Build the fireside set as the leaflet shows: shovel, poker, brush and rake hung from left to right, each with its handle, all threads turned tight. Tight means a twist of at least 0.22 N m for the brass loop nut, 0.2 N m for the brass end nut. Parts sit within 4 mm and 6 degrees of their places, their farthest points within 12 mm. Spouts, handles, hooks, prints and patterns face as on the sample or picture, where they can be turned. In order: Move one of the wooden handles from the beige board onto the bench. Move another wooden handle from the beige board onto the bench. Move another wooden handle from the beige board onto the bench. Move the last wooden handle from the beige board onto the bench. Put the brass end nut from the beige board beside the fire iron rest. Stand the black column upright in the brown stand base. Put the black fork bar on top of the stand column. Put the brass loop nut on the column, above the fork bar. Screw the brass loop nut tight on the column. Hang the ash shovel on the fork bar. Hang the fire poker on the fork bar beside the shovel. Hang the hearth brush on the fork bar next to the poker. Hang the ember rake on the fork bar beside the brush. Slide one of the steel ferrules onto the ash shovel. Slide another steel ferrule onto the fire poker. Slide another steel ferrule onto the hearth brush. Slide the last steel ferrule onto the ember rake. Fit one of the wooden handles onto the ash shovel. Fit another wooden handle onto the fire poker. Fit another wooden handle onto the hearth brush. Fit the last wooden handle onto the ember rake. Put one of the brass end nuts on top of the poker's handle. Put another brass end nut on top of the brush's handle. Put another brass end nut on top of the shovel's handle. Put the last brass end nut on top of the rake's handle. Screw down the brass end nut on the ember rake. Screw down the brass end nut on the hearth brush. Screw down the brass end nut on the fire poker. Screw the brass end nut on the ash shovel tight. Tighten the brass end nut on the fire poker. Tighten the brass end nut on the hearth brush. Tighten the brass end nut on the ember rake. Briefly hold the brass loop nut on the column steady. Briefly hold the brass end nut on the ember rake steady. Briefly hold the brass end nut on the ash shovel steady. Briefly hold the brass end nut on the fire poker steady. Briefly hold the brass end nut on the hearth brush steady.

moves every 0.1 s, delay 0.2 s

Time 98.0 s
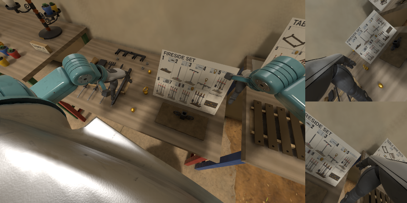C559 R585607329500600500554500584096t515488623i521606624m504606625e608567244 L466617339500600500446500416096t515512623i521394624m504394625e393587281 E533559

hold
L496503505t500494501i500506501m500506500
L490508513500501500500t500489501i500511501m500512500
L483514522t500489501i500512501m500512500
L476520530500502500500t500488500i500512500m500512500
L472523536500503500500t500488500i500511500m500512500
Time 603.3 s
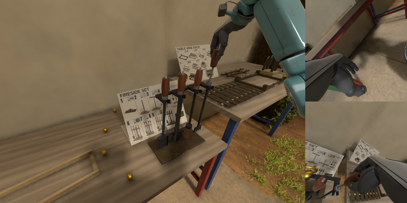C531 R565527385499600506502494600020t515528624i521565625m504562625e587530311 L404680190500600500527500404049t515485624i521421626m504421625e455584146 E485531

R500526500
R500522500
R500517500
R500512500t502513497i500490498m500496499
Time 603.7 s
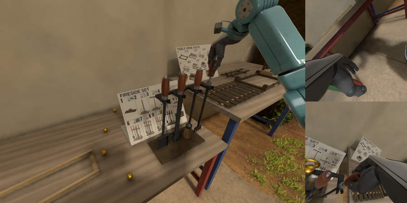C531 R565538386499600506502494600020t515528624i521565625m504562625e591539311 L404680190500600500527500404049t515485624i521421626m504421625e455584146 E485531

R500507500t501505499i500497499m500499500
Rt500499500i500501500m500501500
R500500500t500499500m500501500
Rt500498500i500502500m500502500
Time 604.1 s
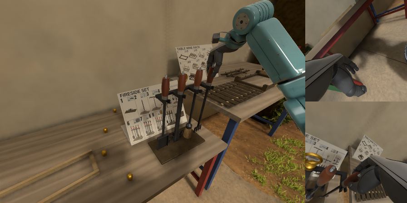C531 R565544386499600506502494600021t515528624i521565626m504562626e593543310 L404680190500600500526500404049t515485624i521421626m504421625e455584146 E485531

Rt500498500i500502500m500502500
Rt500495500i500505500m500507500
Rt500493500i500507500m500510500
Rt500495500i500505500
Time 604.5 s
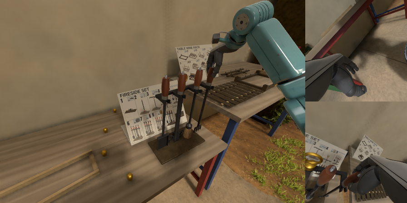C531 R565544386499600506502494600026t515526624i521568626m504565626e593543310 L404680190500600500527500404049t515485624i521421626m504421625e455584146 E485531

hold
hold
hold
hold
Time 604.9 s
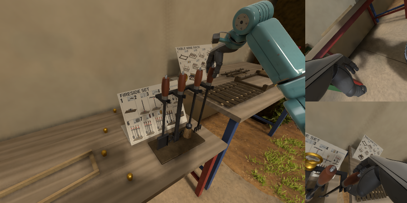C531 R565544386499600506502494600040t515520624i521574626m504575626e593543310 L404680190500600500527500404049t515485624i521421626m504421625e455584146 E485531

hold
R500489500
R500476500
R500461499
R497454498500499500500t500498500i500502500m500502500
R484460491500495500500e484470500
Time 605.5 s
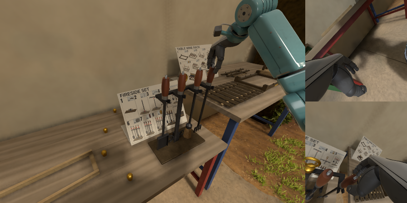C531 R565537386499600506502494600040t515520624i521574626m504575626e591539311 L404680190500600500526500404049t515485624i521421626m504421625e455584146 E485531

R470474484500491500500t500498500
R459488479500487499500
R453496477500485499500
R451500475499484499500
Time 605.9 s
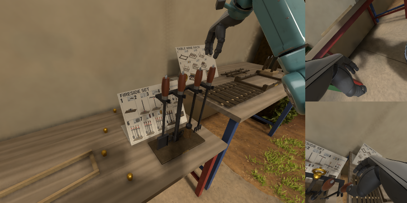C531 R556522381498600506492494600043t515518624i521576626m504576626e585528311 L404680190500600500527500404049t515485624i521421626m504421625e455584146 E485531

R451500473499484500500e490500503
R451500472499485500500e492497501
R452500472499485500500e493492500
R452501472498484500500e491493500
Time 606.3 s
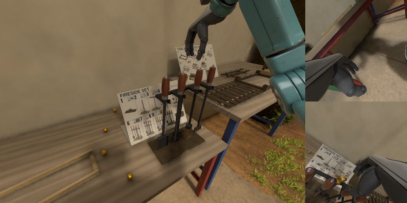C531 R536522370499600505470495595044t515518624i521576626m504576626e580529313 L404681190500600500527500404049t515485624i521421626m504421625e455584146 E485531

R453502471498484500500e489491500
R454506470499484500500e487497502
R456512471499485500500
R460524475499486500500
